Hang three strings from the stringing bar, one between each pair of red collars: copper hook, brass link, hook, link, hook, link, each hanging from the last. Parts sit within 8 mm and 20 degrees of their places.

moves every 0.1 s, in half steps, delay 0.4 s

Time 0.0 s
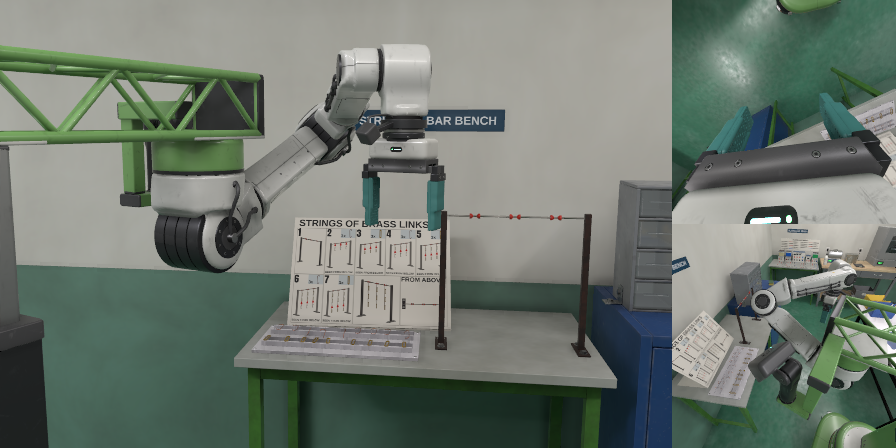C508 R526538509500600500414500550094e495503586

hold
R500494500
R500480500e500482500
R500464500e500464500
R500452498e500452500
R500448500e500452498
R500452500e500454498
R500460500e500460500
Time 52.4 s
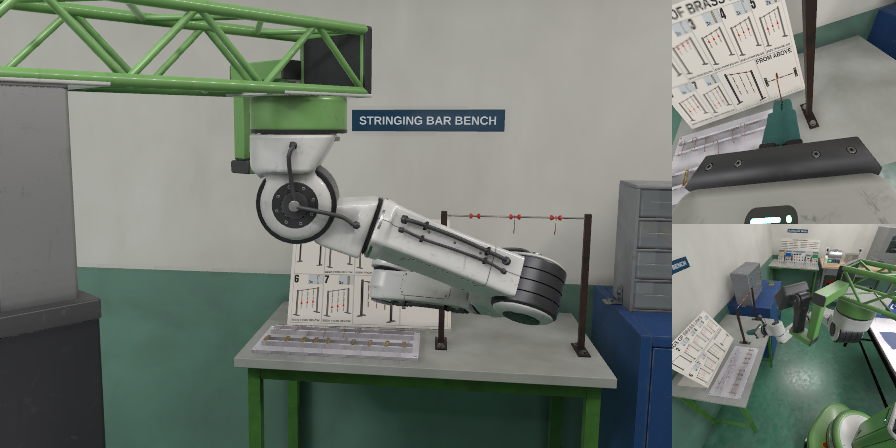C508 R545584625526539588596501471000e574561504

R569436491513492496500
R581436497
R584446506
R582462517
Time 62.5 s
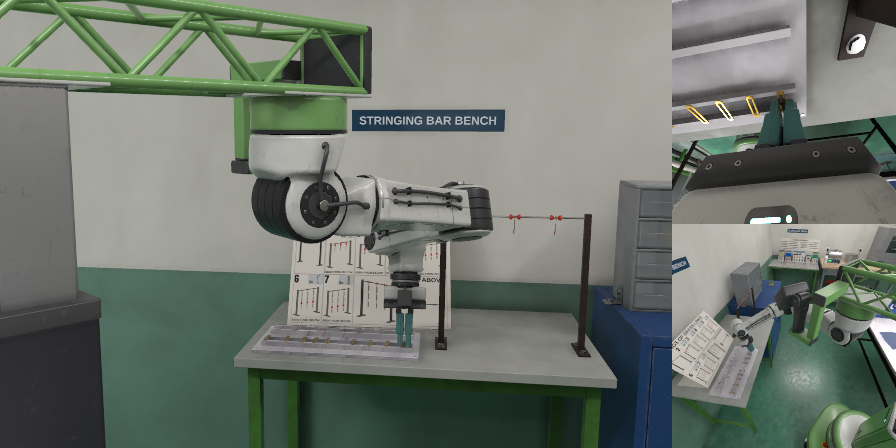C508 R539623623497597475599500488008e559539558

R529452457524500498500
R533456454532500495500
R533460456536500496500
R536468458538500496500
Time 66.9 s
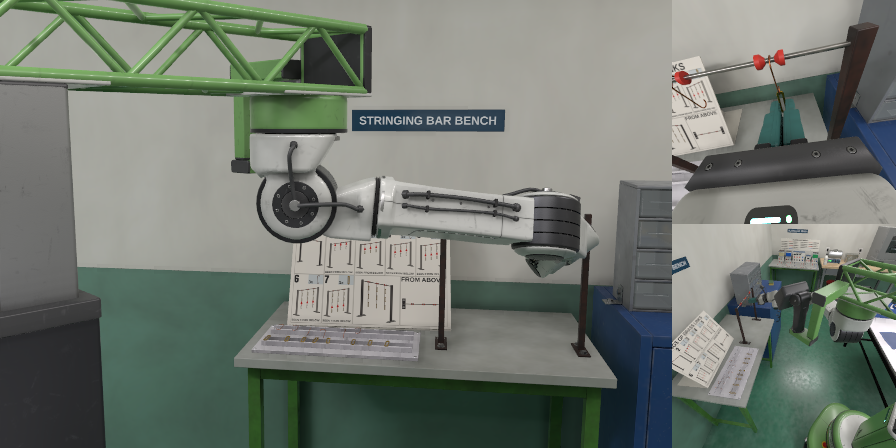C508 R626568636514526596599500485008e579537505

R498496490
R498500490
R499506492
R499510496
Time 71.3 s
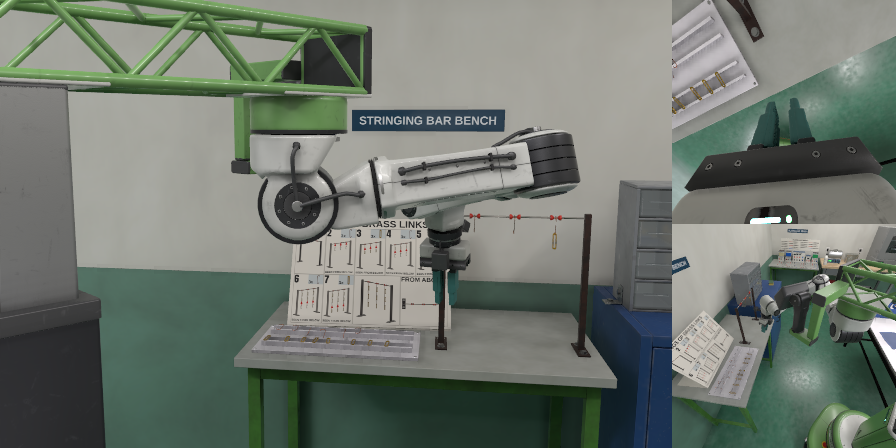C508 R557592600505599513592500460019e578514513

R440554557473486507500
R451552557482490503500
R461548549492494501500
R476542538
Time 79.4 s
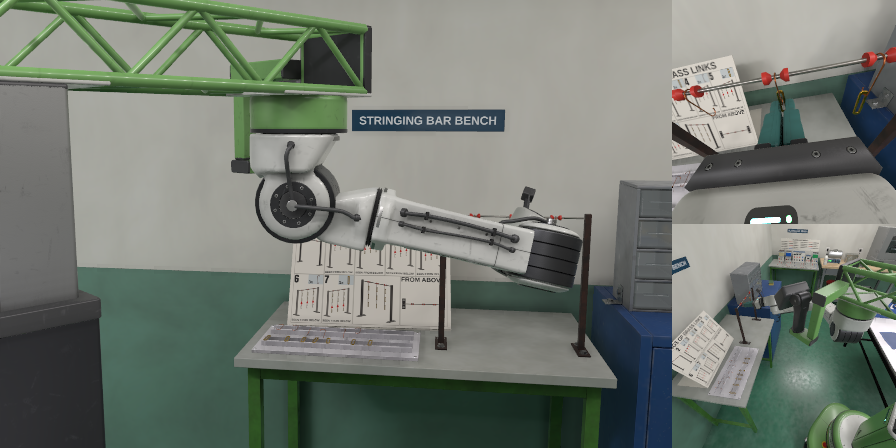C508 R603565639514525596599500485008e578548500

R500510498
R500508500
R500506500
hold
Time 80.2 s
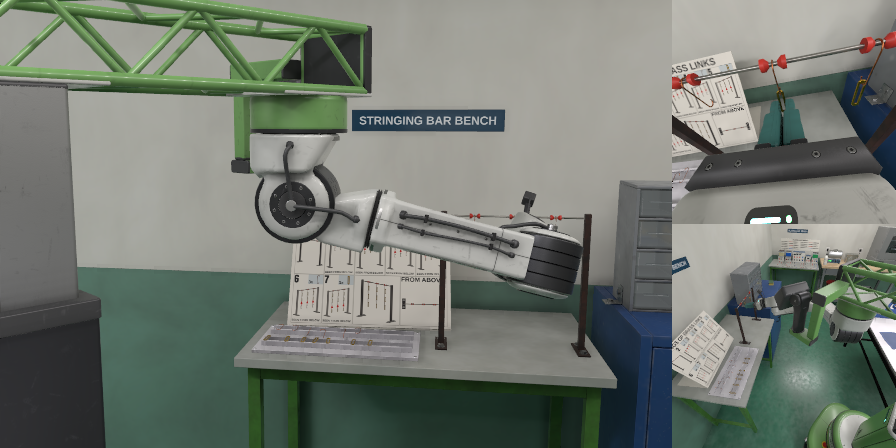C508 R603567638514525596599500486008e577550498

hold
hold
hold
R499500496
R495498485
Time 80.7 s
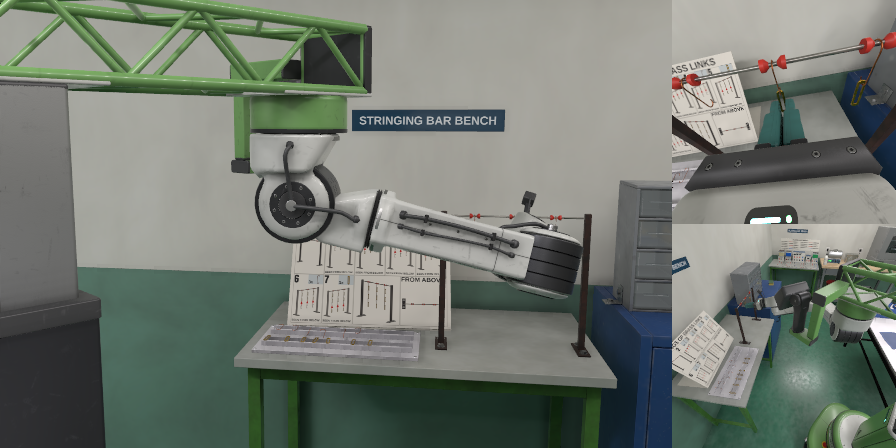C508 R603567638514525596599500486008e577550498

R491496469498502500500
R480492455496504501500
R467492447490506502500e499486447
R450494445482510503500e504460451
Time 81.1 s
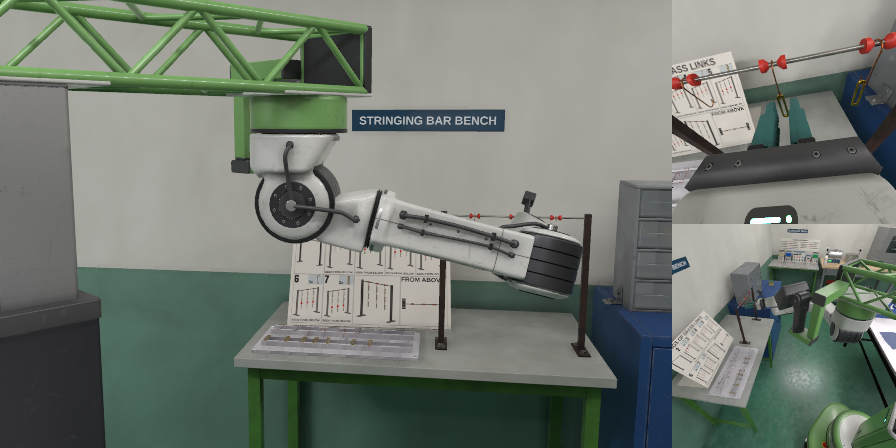C508 R603567637514525596599500486019e577550498

R435498450475514506500e509436466
R428504459469518507500e511426490
R428508469467518510500
R430512479465518510500
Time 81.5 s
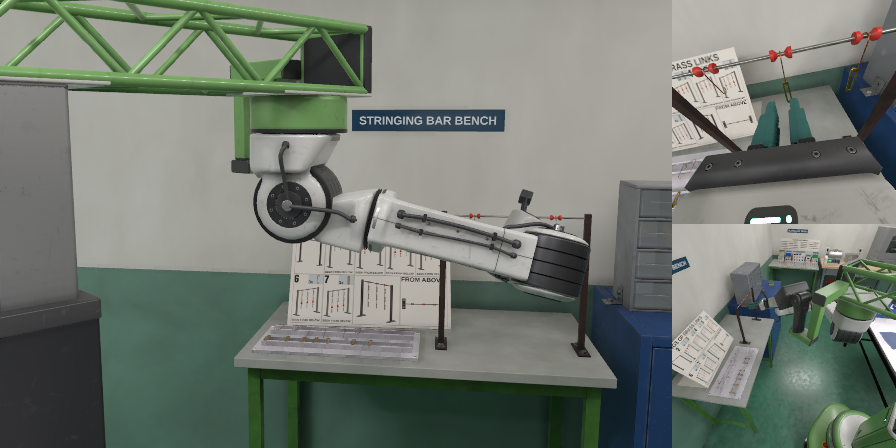C508 R599566629517529594598500483019e577548489

R433514485465518512500
R431516489465516512500
R434518493466514514500
R435520499466512514500
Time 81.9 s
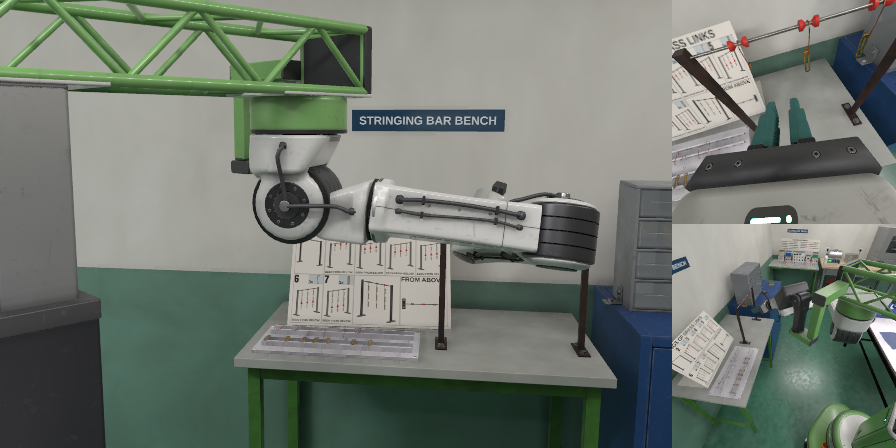C508 R584567620525548584596500471019e579535486

R437522500464508516500
R438524502464506516500
R438526504464504516500
R438528506466500516500
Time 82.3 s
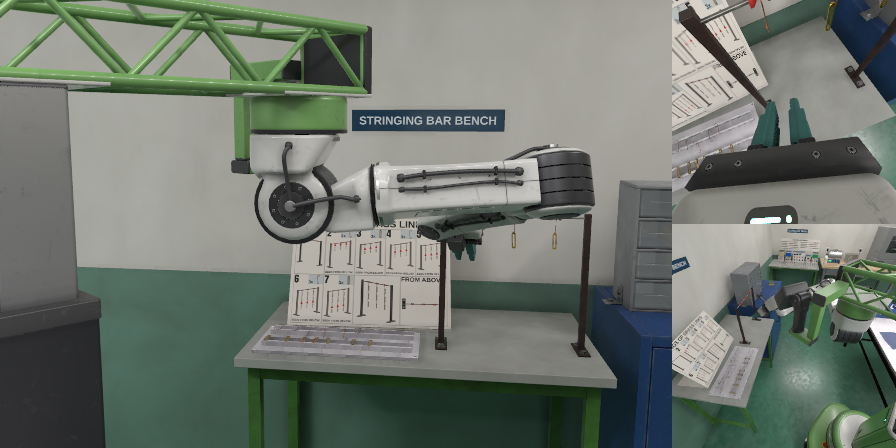C508 R570570617529569567592500460019e580518498

R440530506466498516500
R442532506464494516500
R442534508464492516500
R444538507466490516500
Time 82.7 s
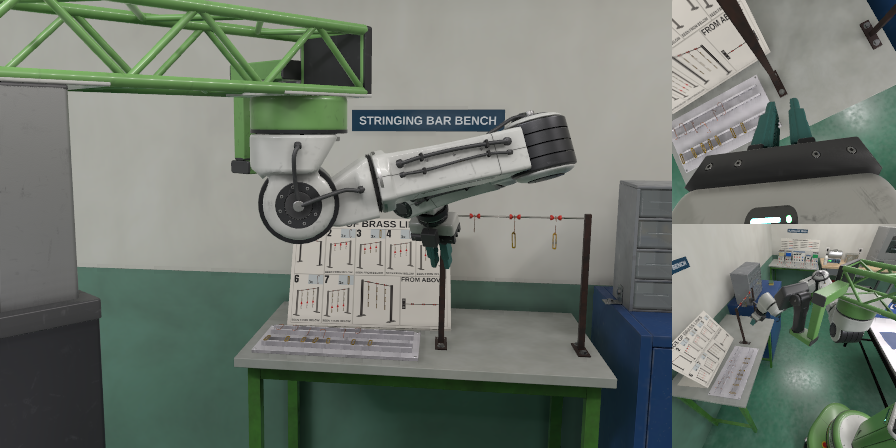C508 R557576618523586546590500456019e577507514

R446542507466488514500
R448546507465484512500
R449548509467484511500
R451556508467484511500e460540580
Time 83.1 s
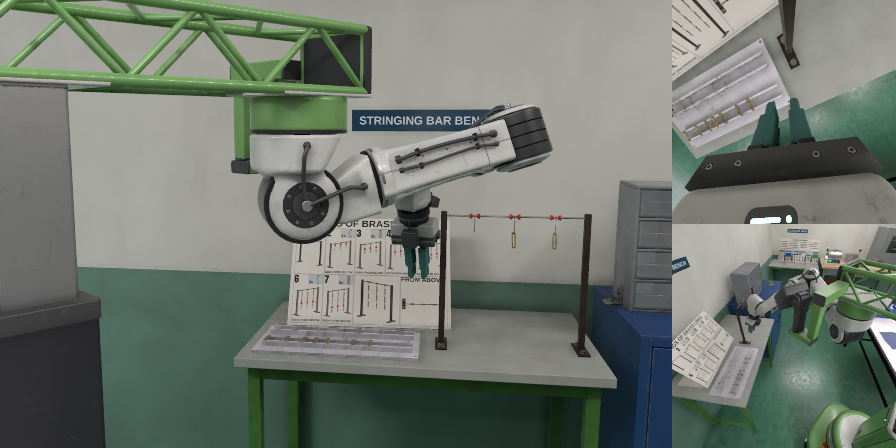C508 R545583620511597523591500459019e572505530

R451562510469482509500
R453570510471482507500
R455574509474484504500
R463568510482490503500e456552554
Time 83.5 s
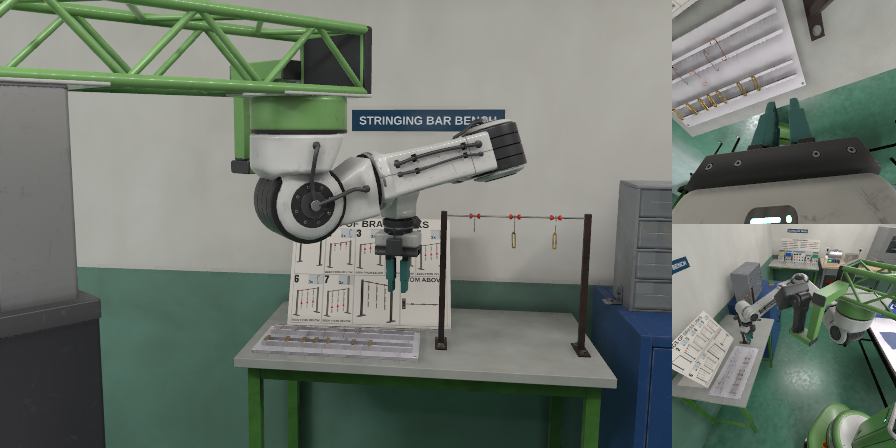C508 R534592621500600499595500469019e567511545

R473560509e471536533
R485546509
R491534508
R497516505
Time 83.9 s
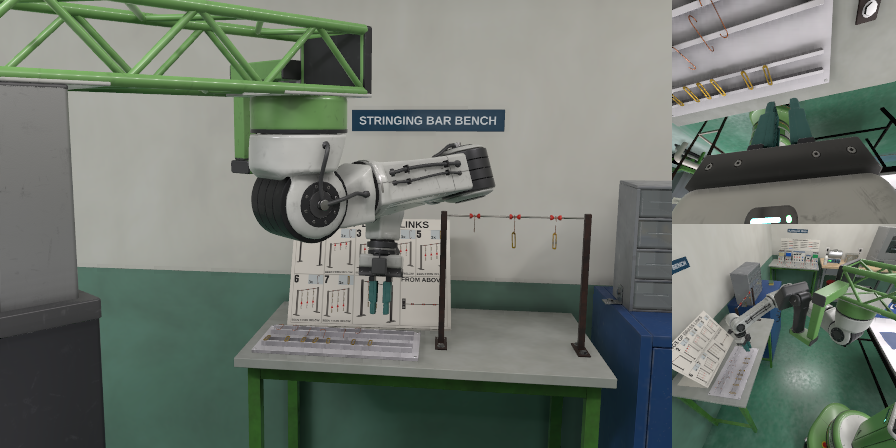C508 R524607623496597477598500481019e557523561

R500506500
hold
hold
hold
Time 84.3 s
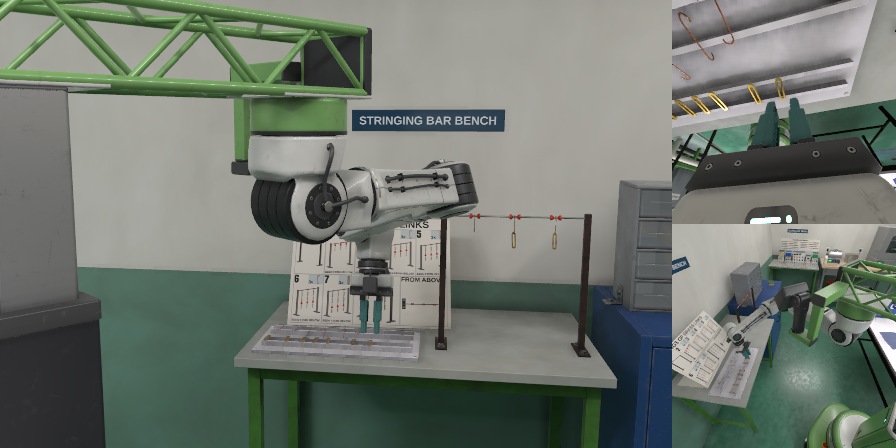C508 R520617625495596474598500483019e552529566

R500506500
R500514500500498500500
R498516500
R498514500
R500512500
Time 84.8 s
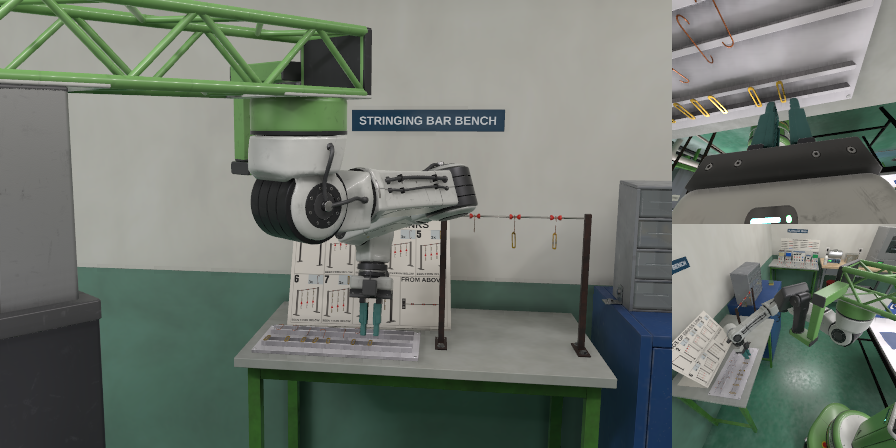C508 R520618625496597474598500482019e552530566

R500510500
R500508500
R500506498
hold
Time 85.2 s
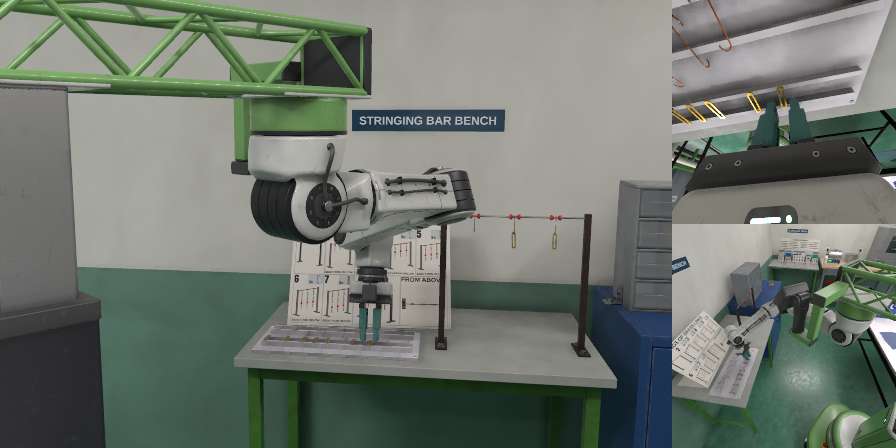C508 R520622625496596474599500483019e552532566

hold
R498500500500500500482
hold
hold
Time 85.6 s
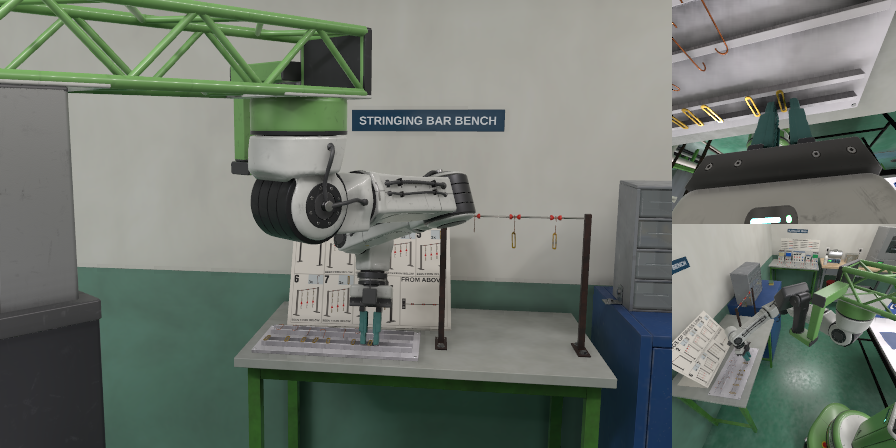C508 R520623625496597474599500483019e551534566

R500498500
hold
hold
R500498500
R502486500
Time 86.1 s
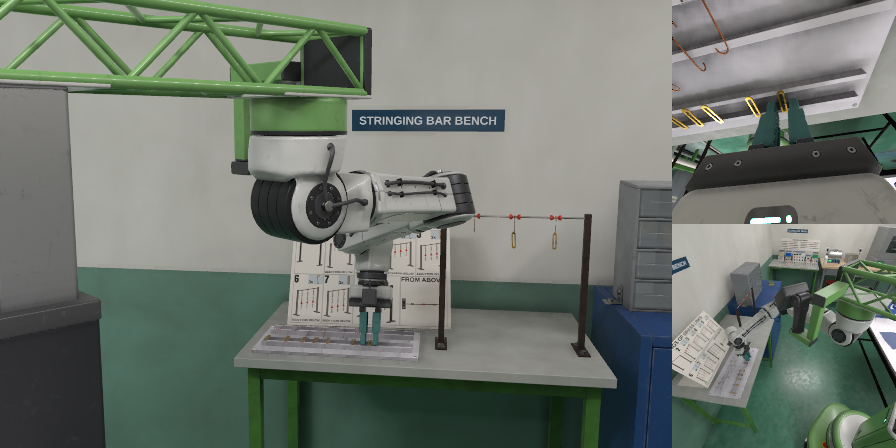C508 R520623625496597474599500483012e551534566

R504472499e505476495
R508458499504502499500e514464488
R513448496510506498500
R523446492518512497500
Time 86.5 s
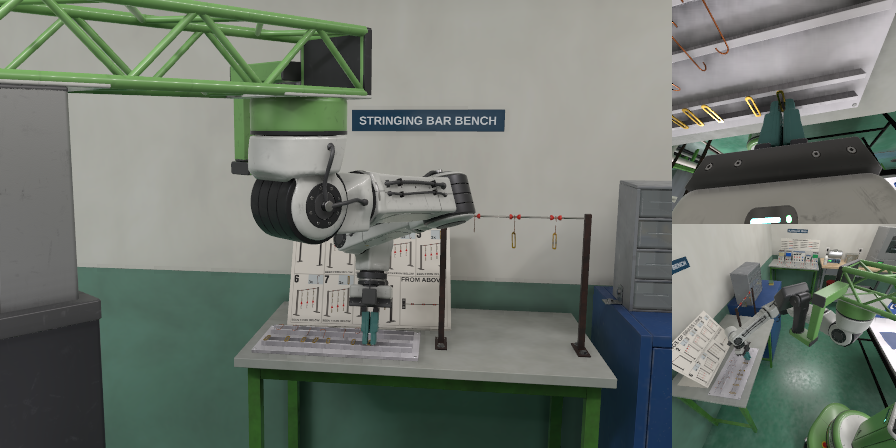C508 R520623625496596474599500483008e551534566

R531444491525516494500
R537448488529516493500
R540452487531516491500e545452432
R543458489531516491500e540456433
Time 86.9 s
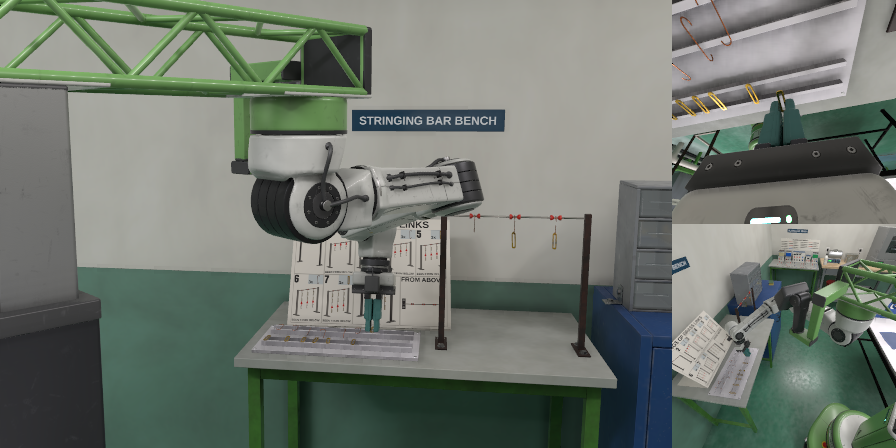C508 R522614625496598479598500480008e554528564

R541462491531516489500
R541466491533514489500
R539466491533512489500
R541466491534510486500
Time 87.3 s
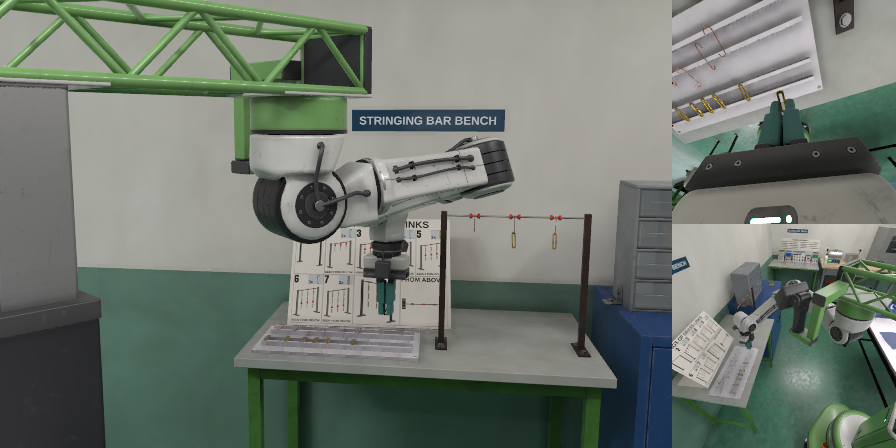C508 R530603623501600501595499469008e564518551

R539468493534508484500
R542468495534506484500
R542468497534504484500
R542470499534500484500e520520440
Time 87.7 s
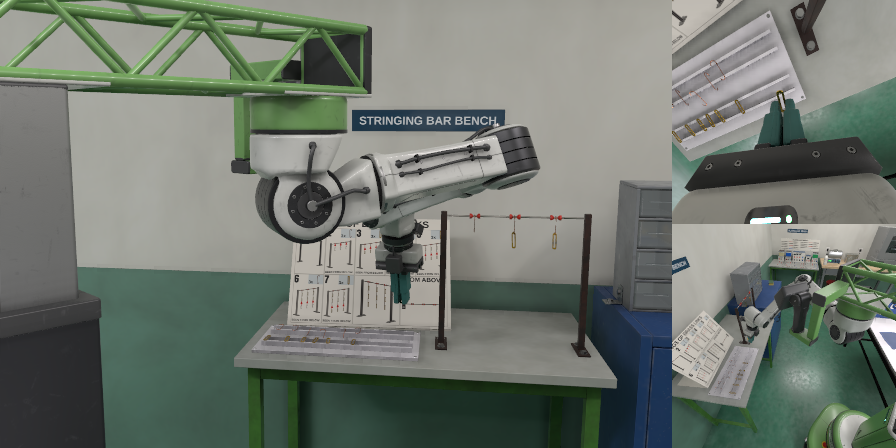C508 R538596621511597524591500459008e571512537

R542470499534496484500
R545470501534492484500
R543472503534490486500
R544470507534488486500
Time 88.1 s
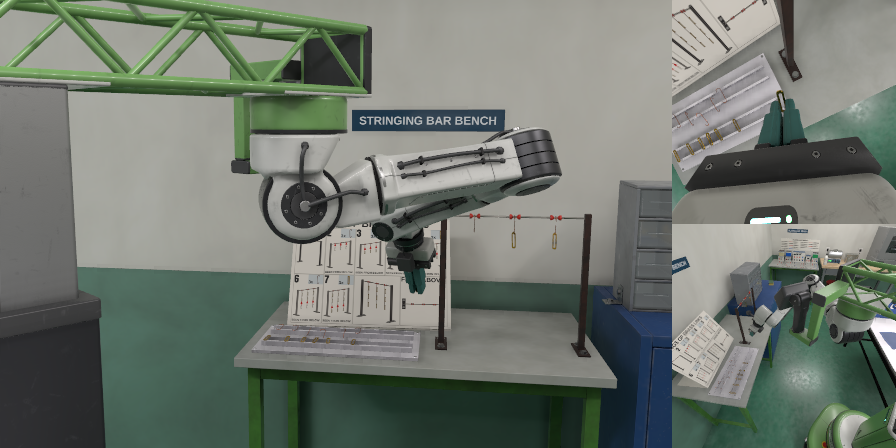C508 R547589620523586546590500456008e576514524

R546470509534488486500
R546472511533486489500
R547474515533484489500
R548472522533482489500
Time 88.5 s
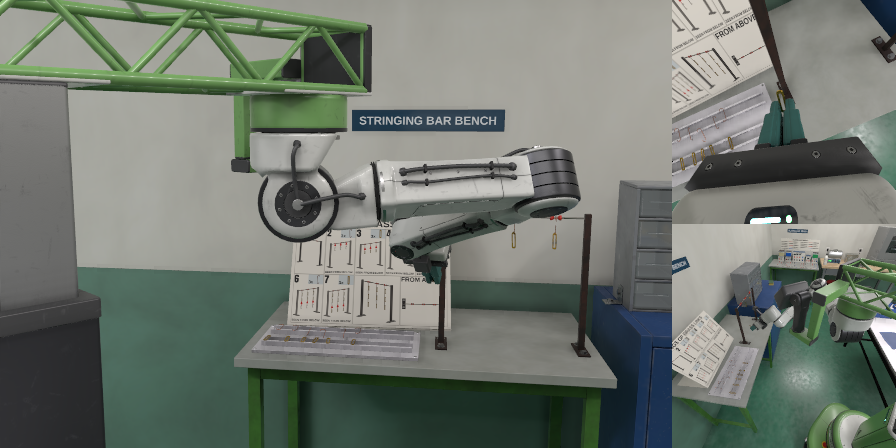C508 R556583620528570566592500461008e579521510

R549474528533482490500
R548476535531482493500
R547478541530482495500
R540482546520488497500
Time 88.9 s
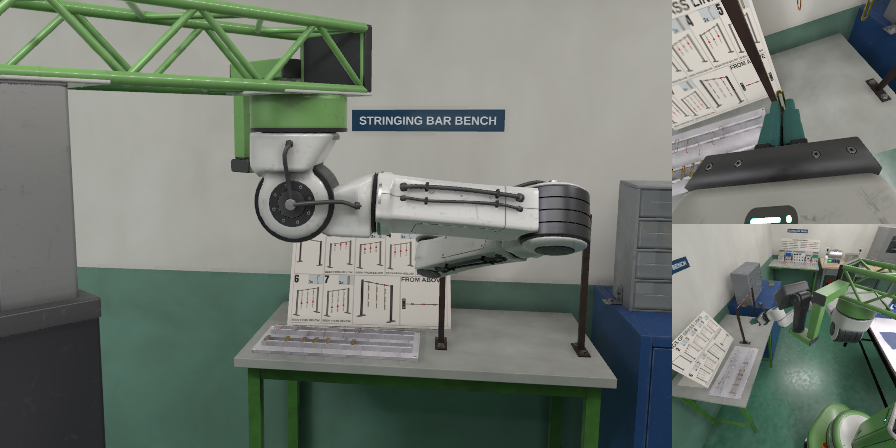C508 R566577623525549583596500471008e580533497

R532488547512494498500
R519490543
R511494533
R503498518500500500500
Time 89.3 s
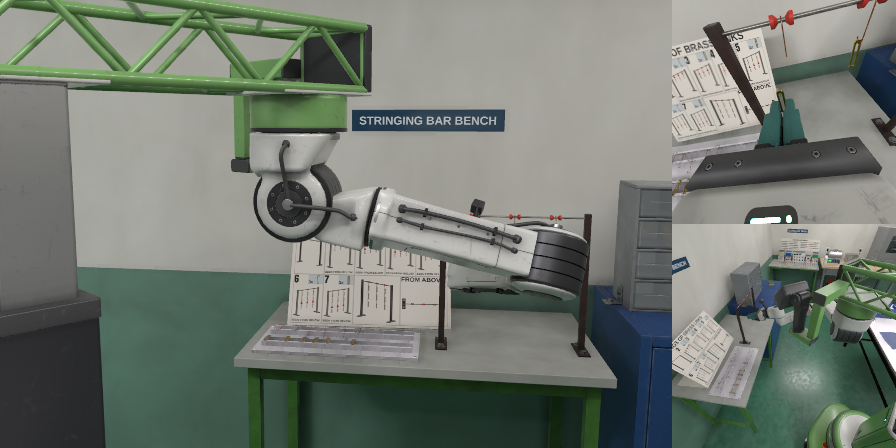C508 R576572631516530594599500484008e577548491

R501500506
hold
hold
hold
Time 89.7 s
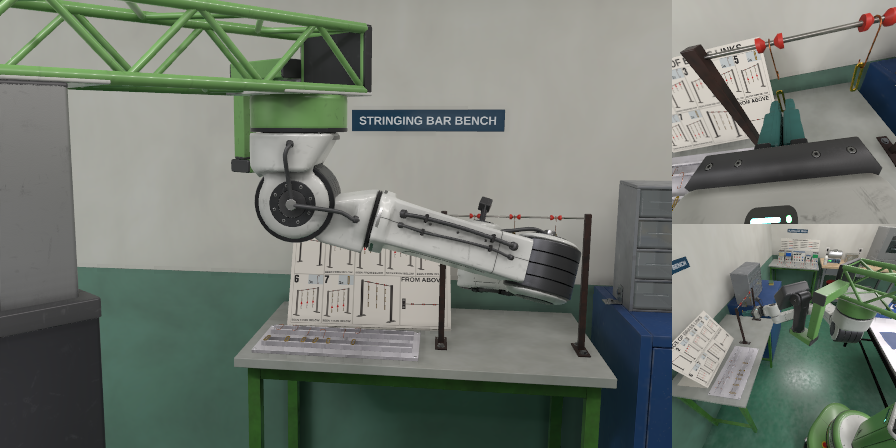C508 R580571639514527595599500485008e577552498

R502494514
R507490527502500500500
R504486526
R502482514
R501478506
R500480500
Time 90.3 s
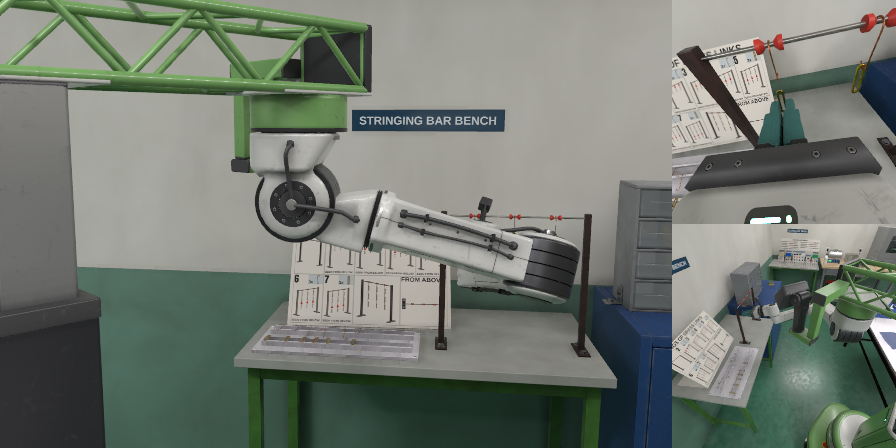C508 R580570640514526595599500485008e577551500

R499486494
R501492492
R498496490
R496500490
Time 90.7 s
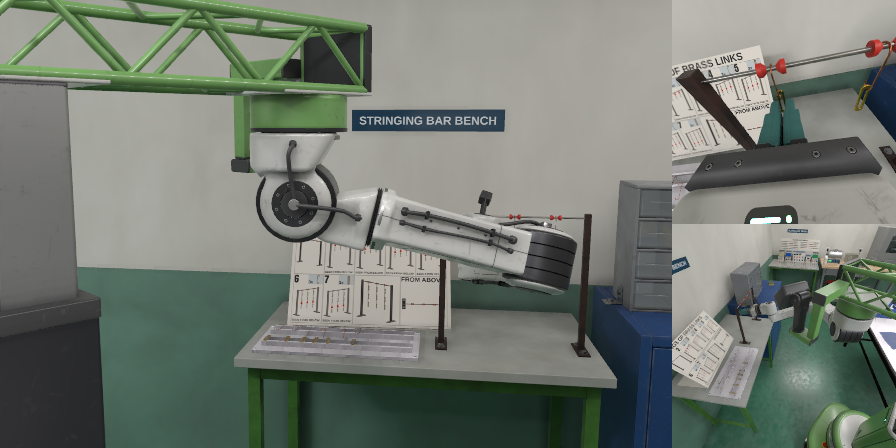C508 R581567644514526596599500485008e577549504

R499506492
R499510496
R500510498
R500508500
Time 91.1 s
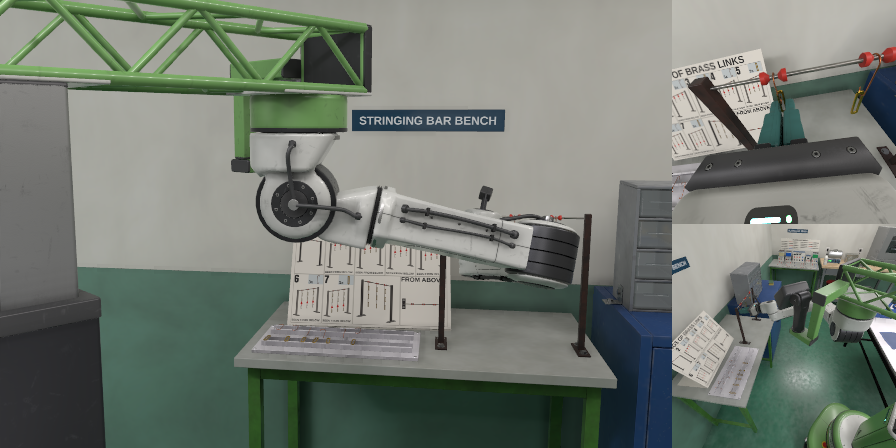C508 R581565642514526596599500485008e578547502

R500506500
hold
hold
hold
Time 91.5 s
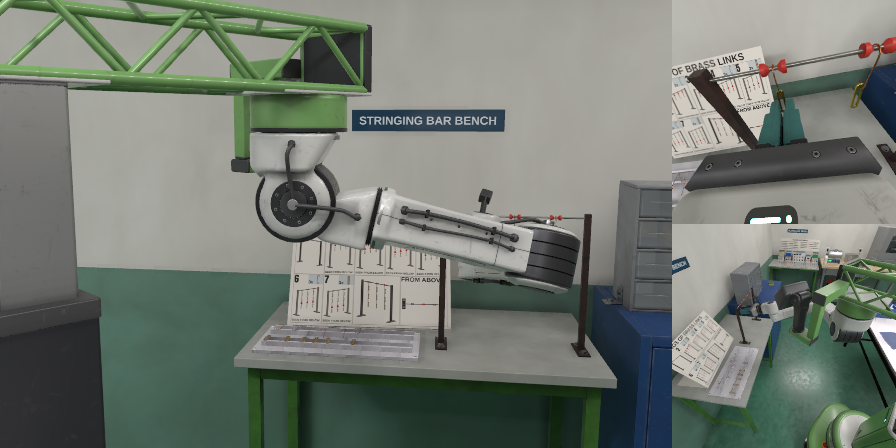C508 R581567641514526596599500485008e577549501

R500498500500500500511
hold
hold
hold
hold
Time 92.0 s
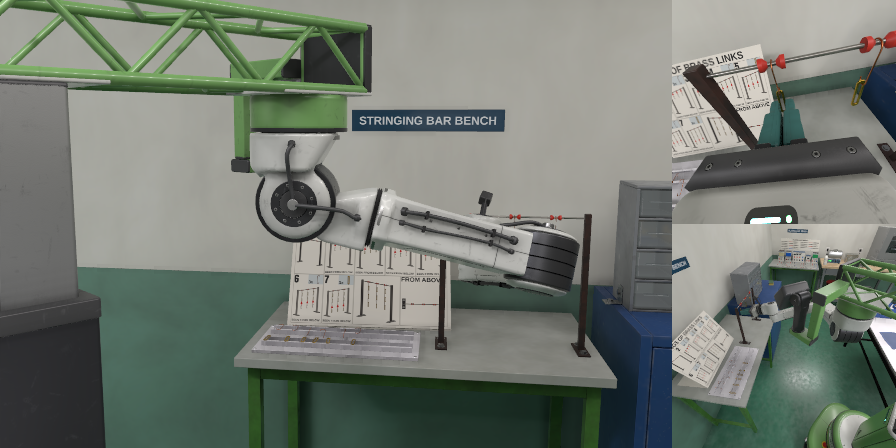C508 R581568641514526596599500485008e577549501

hold
R497498492
R494498477
R488500462
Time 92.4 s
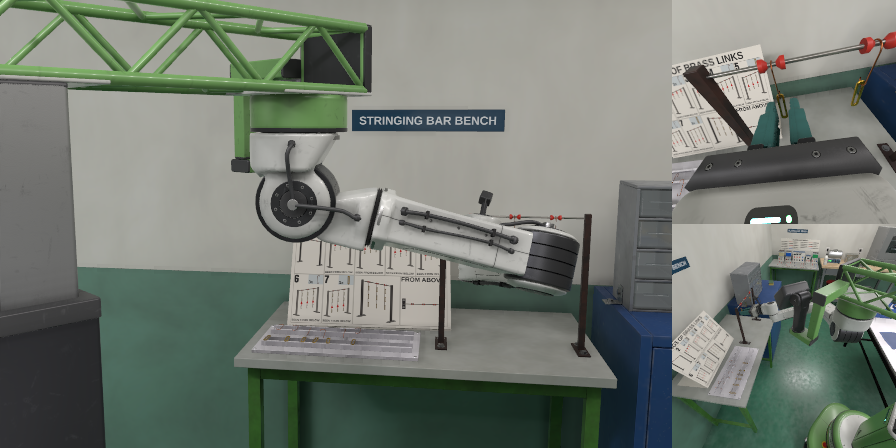C508 R581567641514526596599500485019e577549501

R476502451
R457512446
R437524448e489534455
R420534457500500500482e483550468
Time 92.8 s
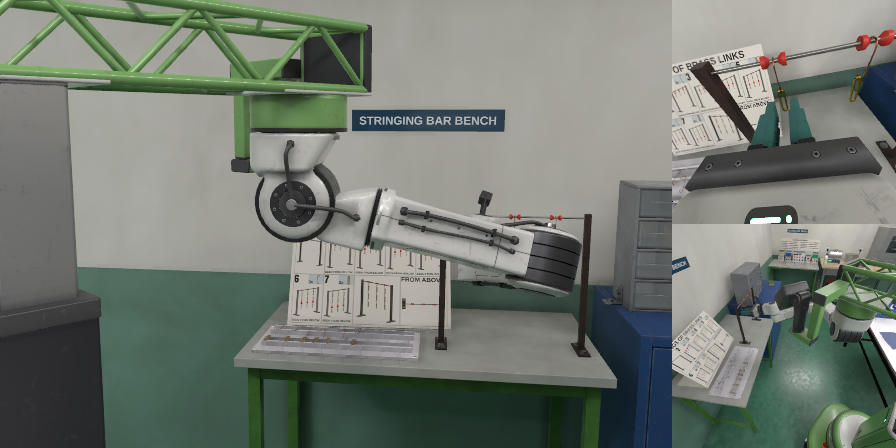C508 R580567638514526596599500485019e577549499

R410542468e479558485
R408544481496502499500e483546507
R410548493488504500500e493524532
R419544501478508500500e508494558
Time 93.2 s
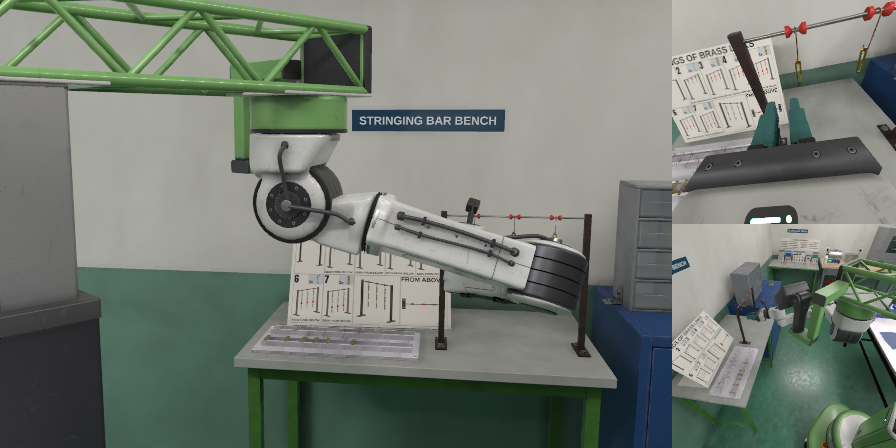C508 R569571627514526596599500485019e576553489

R432540505470512501500e516468583
R442534506466512502500
R448530507464512502500
R453530510462510504500
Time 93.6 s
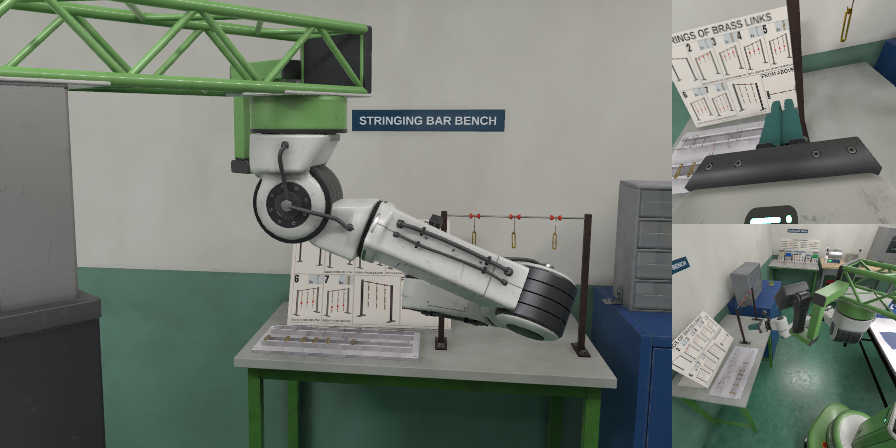C508 R550581624517531594599499483001e573562490

R455528511463508506500
R457528511463506506500
R460528513463502506500
R462528516463496508500
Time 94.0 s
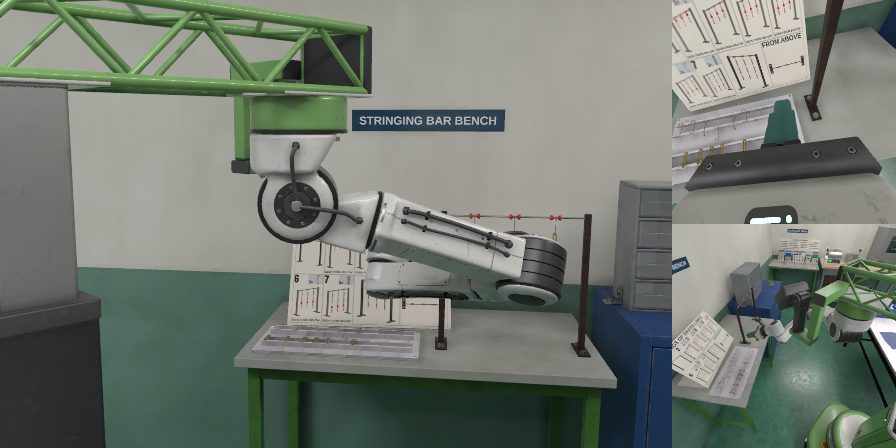C508 R538588626524553582597495475000e576554508

R464526516463492508500
R464526518465488508500
R467526520465486508500
R471526521467484508500
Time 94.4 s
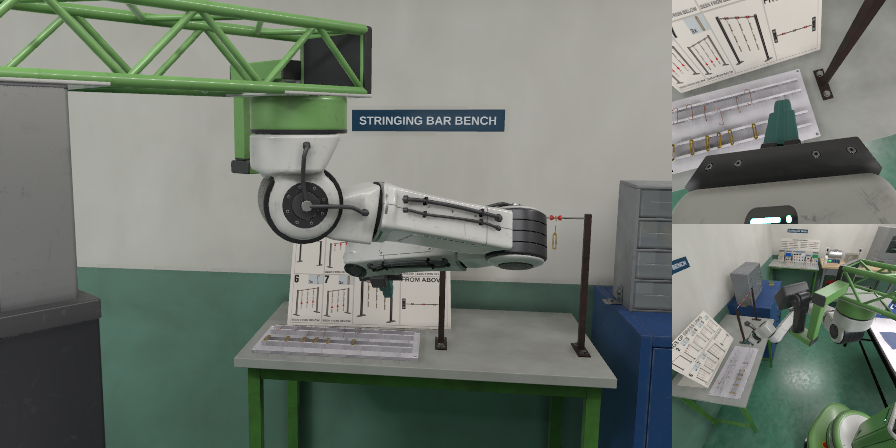C508 R530594628522574564596493475000e574545527

R473526521469480507500
R475526522468478505500
R476526524470478505500
R476526526470476503500
